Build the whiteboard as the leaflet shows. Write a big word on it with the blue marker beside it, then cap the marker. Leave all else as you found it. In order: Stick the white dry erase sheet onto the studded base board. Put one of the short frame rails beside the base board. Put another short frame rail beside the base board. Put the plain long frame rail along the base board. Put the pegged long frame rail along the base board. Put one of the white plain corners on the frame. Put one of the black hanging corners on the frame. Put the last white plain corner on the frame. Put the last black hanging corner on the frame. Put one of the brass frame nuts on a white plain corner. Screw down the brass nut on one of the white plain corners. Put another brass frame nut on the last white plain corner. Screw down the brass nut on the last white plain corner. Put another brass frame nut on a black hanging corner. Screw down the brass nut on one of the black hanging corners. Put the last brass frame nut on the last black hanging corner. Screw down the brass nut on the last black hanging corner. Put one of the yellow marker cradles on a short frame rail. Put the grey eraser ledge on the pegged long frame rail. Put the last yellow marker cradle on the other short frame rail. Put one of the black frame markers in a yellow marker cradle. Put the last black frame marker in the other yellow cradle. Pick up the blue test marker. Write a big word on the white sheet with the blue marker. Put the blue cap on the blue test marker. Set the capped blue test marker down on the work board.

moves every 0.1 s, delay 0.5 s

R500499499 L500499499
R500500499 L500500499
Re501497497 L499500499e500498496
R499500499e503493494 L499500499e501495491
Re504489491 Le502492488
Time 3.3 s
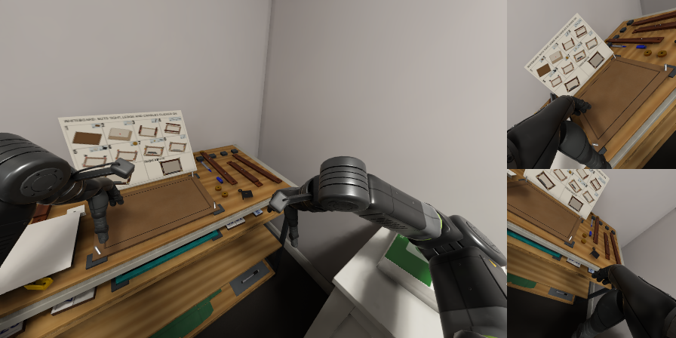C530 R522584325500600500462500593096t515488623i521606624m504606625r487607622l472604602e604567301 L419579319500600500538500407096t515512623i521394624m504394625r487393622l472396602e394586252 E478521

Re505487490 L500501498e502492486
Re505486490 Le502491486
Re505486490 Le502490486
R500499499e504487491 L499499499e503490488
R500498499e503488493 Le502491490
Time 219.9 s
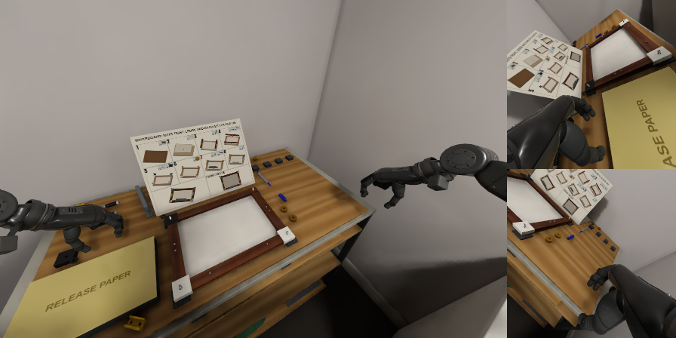C536 R597597345499600500438499579051t515514624i524580625m507580626r490540566l478539559e630556252 L384608315497600497427496432055t515488624i524418625m507418625r490459566l478461559e360555226 E500530

L476514497500507501500
L487510498499504501500
L496505499
L500502500500500501500
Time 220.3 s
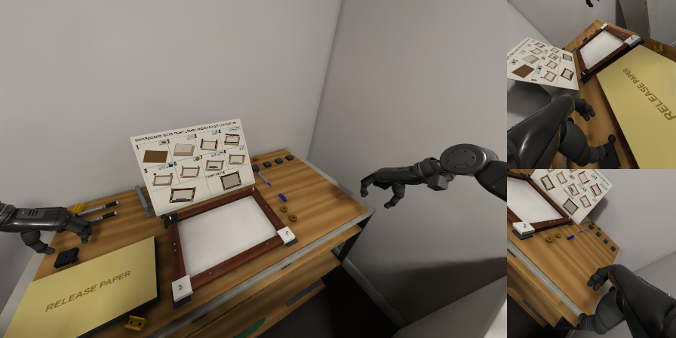C536 R597597345499600500438499579051t515514624i524580625m507580626r490540566l478539559e630556252 L363610312496600498414496448055t515488624i524418625m507418625r490459566l478461559e360555230 E500530

hold
hold
hold
hold
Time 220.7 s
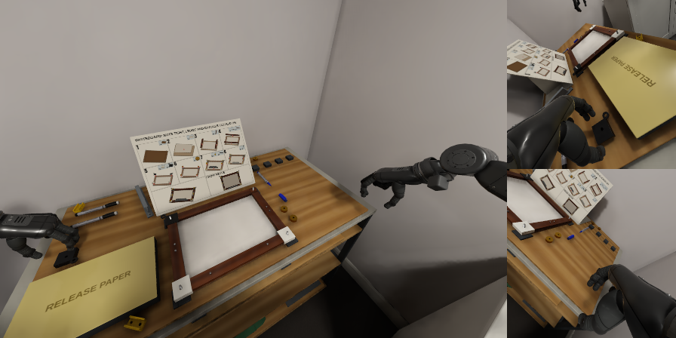C536 R597597345500600500439500579051t515514624i524580625m507580626r490540566l478539559e630556252 L356615311496600497411495455055t515488624i524418625m507418625r490459566l478461559e360556234 E500530

hold
L502499500
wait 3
L501502500
L502506500
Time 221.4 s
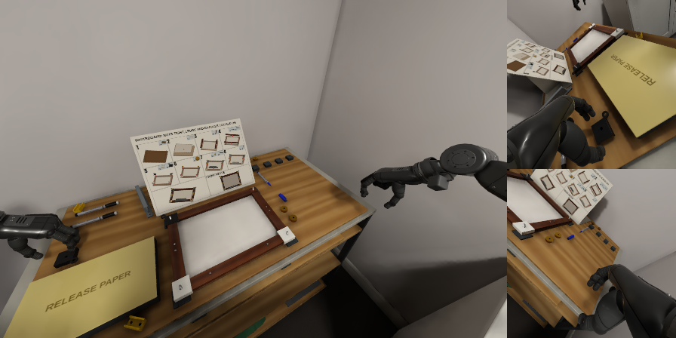C536 R597597345500600500438500579051t515514624i524580625m507580626r490540566l478539559e630556252 L356615312495600498411495454055t515488624i524418625m507418625r490459566l478461559e360556234 E500530

L503511500500501500500
L504513500
L503513500
L502511499
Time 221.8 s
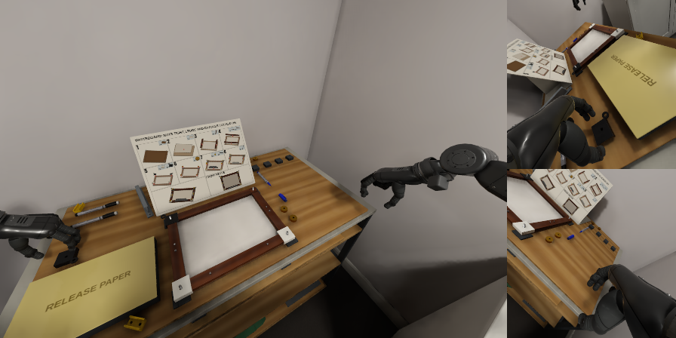C536 R597597345500600500438499579051t515514624i524580625m507580626r490540566l478539559e630556252 L356616312495600498411495454055t515488624i524418625m507418625r490459566l478461559e360556234 E500530

L500507499
L500504499
hold
L501500500
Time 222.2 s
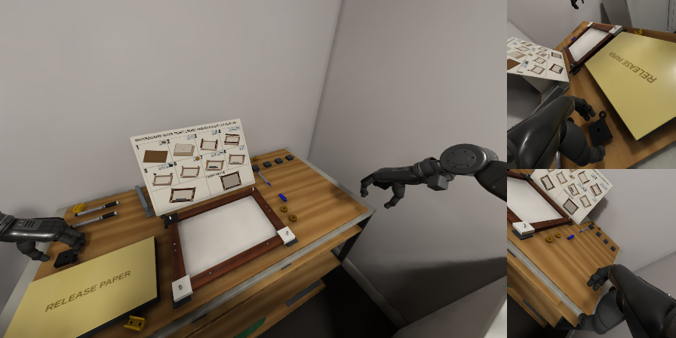C536 R597597345500600500438500579051t515514624i524580625m507580626r490540566l478539559e630556252 L357620312495600497411495455055t515488624i524418625m507418625r490459566l478461559e360556235 E500530

hold
Lt500494500i500505500m500505500
hold
Li500505500m500505500
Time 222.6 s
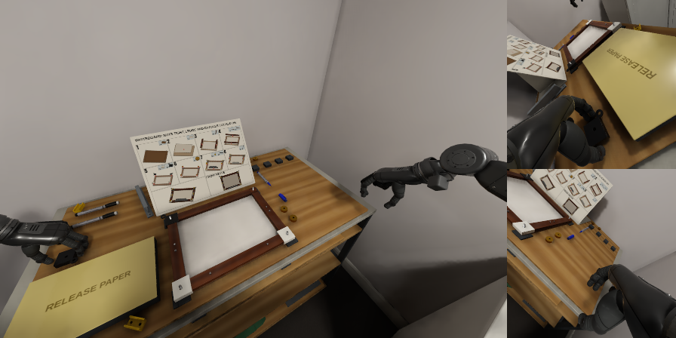C536 R597597345500600500438499579051t515514624i524580625m507580626r490540566l478539559e630556252 L357624312495600497411495455055t515488624i524418625m507418625r490459566l478461559e360557235 E500530

Lt500496500i500505500m500505500
Lt500496500i500505500m500505500
hold
Lt500499500i499500500m500501500
Lt500497499i499500500r500500498l501500499
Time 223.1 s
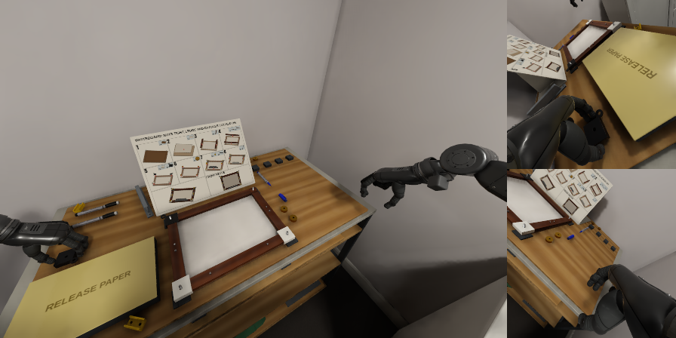C536 R597597345500600500438499579051t515514624i524580625m507580626r490540566l478539559e630556252 L357624312495600498411495455046t515484624i524422625m507423625r490459566l478461559e360557235 E500530

Lt500495499i499501500m499502499r500500497l501500498
Li500502500
Lt500496500r499500498l500499498
hold
